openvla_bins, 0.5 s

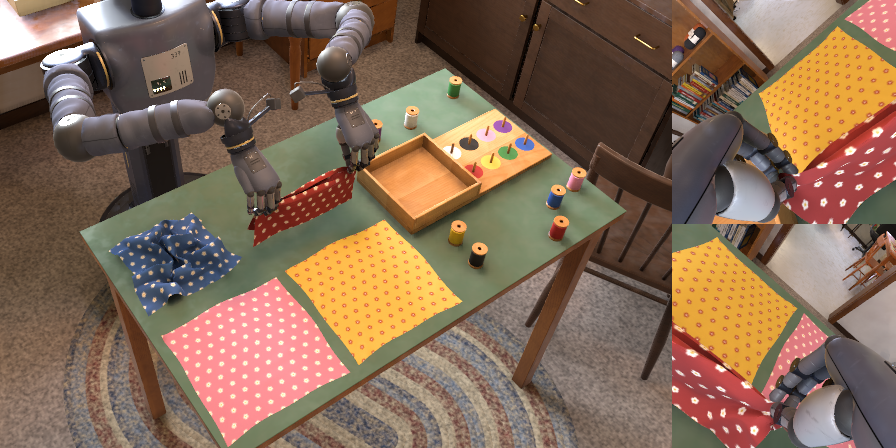R -145 -42 1566, -4 65 76, 63 61 -49, 0, tips 15 44 122, 21 57 125, 4 53 124, -12 50 122, -27 52 110. L 31 -131 1655, -5 66 75, -54 -65 53, 0, tips 15 -46 122, 21 -58 125, 4 -54 124, -12 -51 122, -27 -53 110. Base. Camera 1310, 4 -66 -75

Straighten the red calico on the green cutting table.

142 143 115 128 128 128 0 128 128 128 128 128 128 128 128 128 128 128 128 128 128 128 142 142 114 128 128 128 0 128 128 128 128 128 128 128 128 128 128 128 128 128 128 128 128 128 128
